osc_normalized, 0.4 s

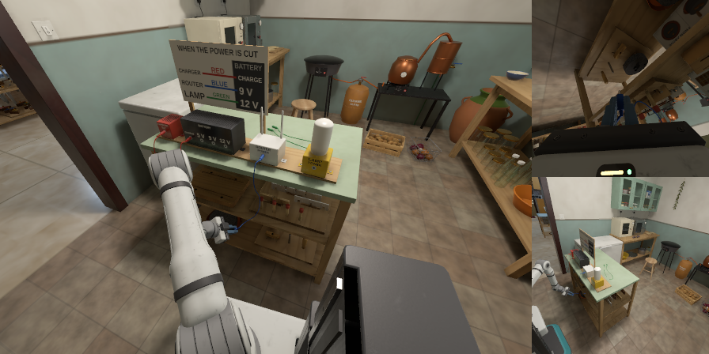R 254 -486 513, -44 -62 -66, 57 -75 33, 11. Base. Head -75 40. Camera -54 68 1369, 20 -74 -64, -97 -26 0

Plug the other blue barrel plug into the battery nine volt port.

[0.172, 0.016, 0.408, -0.214, -0.305, -0.286, 1.00, 0.000, 0.000, -0.001, 0.000, 0.000]
